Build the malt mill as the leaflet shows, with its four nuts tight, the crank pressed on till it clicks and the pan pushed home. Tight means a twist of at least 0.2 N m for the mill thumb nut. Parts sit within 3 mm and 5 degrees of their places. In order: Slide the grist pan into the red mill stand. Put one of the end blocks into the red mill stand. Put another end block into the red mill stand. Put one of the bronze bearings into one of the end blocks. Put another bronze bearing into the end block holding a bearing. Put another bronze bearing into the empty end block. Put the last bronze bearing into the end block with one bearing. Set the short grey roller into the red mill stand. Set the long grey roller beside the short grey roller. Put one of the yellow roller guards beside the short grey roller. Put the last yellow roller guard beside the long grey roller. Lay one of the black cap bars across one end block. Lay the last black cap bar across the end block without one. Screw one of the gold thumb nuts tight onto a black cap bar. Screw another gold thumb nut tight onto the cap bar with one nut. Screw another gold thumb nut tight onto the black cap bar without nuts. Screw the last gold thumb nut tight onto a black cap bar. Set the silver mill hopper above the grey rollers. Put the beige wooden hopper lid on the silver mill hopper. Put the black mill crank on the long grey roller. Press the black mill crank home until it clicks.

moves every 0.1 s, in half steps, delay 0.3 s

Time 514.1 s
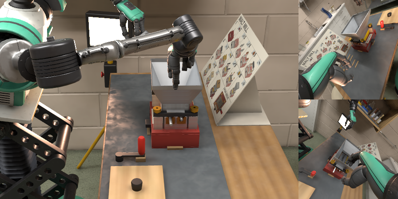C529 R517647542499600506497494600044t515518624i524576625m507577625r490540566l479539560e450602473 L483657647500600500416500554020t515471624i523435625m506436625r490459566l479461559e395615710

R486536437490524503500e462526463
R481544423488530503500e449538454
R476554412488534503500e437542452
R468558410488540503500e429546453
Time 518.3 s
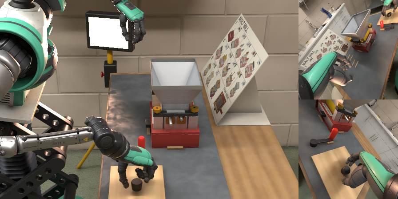C529 R490704503499600499585501553044t515518624i524577625m507577625r490540566l479539560e394642458 L483657647500600500416500554020t515471624i523435625m506436625r490459566l479461559e395615710

hold
Rt500505500i500495500m500495500
hold
Ri500495500m500495500
Rt500503500i500495500m500495500
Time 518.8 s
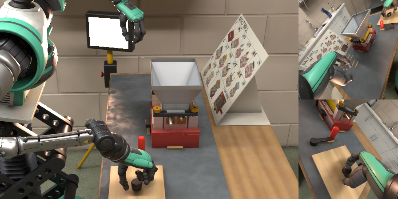C529 R490705503499600499585501553044t515518624i524577625m507577625r490540566l479539560e394642458 L483657647500600500416500554020t515471624i523435625m506436625r490459566l479461559e395615710

Rt500503500i500496500m500495500
Ri500495500m500495500
Rt500503500i500495500m500501500
Rt500503500i500495500
